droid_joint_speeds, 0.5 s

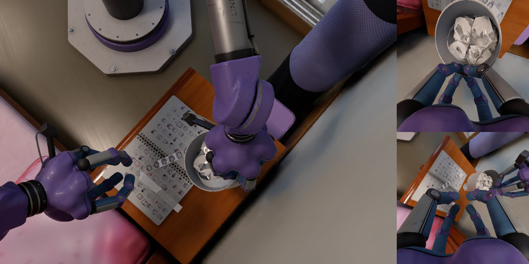R joints 54 4 6 -159 88 109, 680 -130 258, -4 68 -74, 92 31 23, 31, tips 0 -25 179, 25 0 179, 0 25 179, -25 0 179. L joints 43 -11 29 8 -60 21, 772 105 222, 36 -6 -93, -93 6 -36, 0, tips 0 7 177, 10 -1 179, -1 -12 177, -13 -2 176. Camera 786 12 1050, -15 5 -99, 36 93 -1

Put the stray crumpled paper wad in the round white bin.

[0.01, 0.00, -0.02, 0.00, -0.01, 0.00, 0.84, 0.000, 0.000, 0.000, 0.000, 0.000, 0.000, 0.000, 0.000, 0.000, 0.000, 0.000, 0.000, -0.16, -0.04, 0.17, -0.24, 0.05, 0.77, 1.00, 0.000, 0.000, 0.000, 0.000, 0.000, 0.000, 0.000, 0.000, 0.000, -0.002, 0.002, 0.002]
